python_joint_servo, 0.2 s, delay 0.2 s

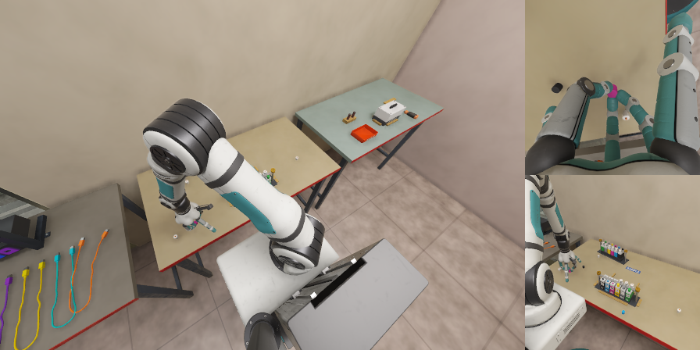R joints -35 35 120 0 25 -72, 423 261 59, 0 0 -100, -29 96 0, 10, tips 0 -13 146, 100 -32 140, 8 10 146, -8 10 147, -97 -32 141. Torso joints 785. Base. Camera 3 152 861, 49 -31 -82, -53 -85 0
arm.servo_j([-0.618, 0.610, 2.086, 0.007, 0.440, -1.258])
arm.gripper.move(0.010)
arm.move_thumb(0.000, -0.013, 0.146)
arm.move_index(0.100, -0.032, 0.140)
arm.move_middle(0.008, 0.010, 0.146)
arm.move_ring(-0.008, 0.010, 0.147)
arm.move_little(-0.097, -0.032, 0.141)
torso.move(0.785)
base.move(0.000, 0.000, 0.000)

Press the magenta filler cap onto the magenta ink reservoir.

arm.servo_j([-0.408, 0.419, 2.243, 0.005, 0.480, -1.466])
arm.gripper.move(0.000)
arm.move_thumb(0.000, 0.004, 0.136)
arm.move_middle(-0.001, -0.002, 0.138)
arm.move_ring(0.001, -0.002, 0.138)
arm.move_little(-0.090, -0.029, 0.145)
